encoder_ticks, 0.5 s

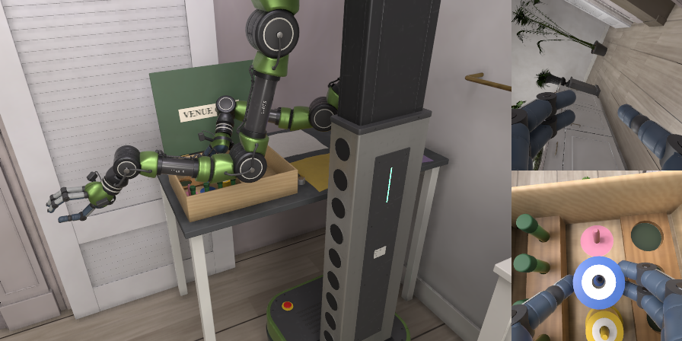R joints -58 29 71 48 -95 56, 315 367 87, 3 50 -87, 100 -5 0, 41, tips 0 -28 145, 12 29 147, -12 30 146. L joints 79 7 98 6 -66 19, 193 843 145, 3 98 -21, 31 -21 -93, 44, tips 0 31 146, 12 -30 147, -12 -30 147. Torso joints 629. Base. Camera -848 729 715, 80 -38 -46, -45 -89 -4
1392,2375,2857,2599,963,2687,41,0,-28,145,12,29,147,-12,30,146,2943,2131,3168,2113,1302,2269,44,0,31,146,12,-30,147,-12,-30,147,629,0,0,2048

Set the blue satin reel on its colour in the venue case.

1391,2378,2836,2598,977,2673,26,0,-13,141,12,16,144,-12,16,143,2943,2132,3168,2113,1302,2269,44,0,31,145,12,-31,147,-12,-31,147,629,0,0,2048
